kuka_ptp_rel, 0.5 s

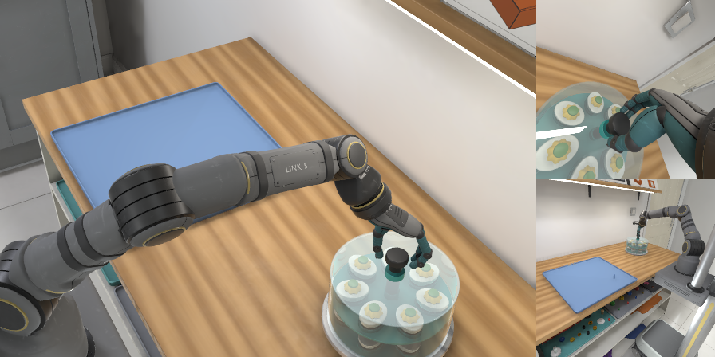R joints 43 44 50 78 -70 56 71, 609 -153 167, -1 0 -100, 70 -72 -1, 43, tips 12 11 104, 20 66 105, 5 66 105. Torso joints 587. Base. Camera 12 -769 1021, 38 67 -64, 87 -50 0

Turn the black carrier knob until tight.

PTP_REL {A1 14.36, A2 19.87, A3 23.70, A4 -9.04, A5 15.21, A6 1.55, A7 -73.79}
GRIP(42.6)
SET_thumb({thumb_x 0.7, thumb_y 1.1, thumb_z 0.0})
